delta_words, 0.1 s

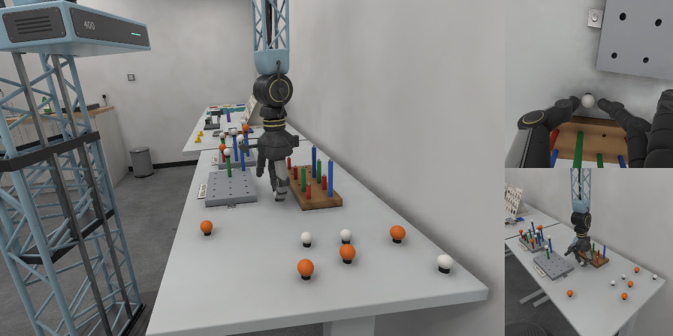R 48 330 767, 0 100 0, -17 0 99, 31, tips 0 -28 176, 30 123 159, 0 26 178, -30 125 156. Camera 364, -3 32 95, 100 8 0

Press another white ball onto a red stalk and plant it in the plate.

R near 2 close 7t500505500i500502498m500495500r500499500
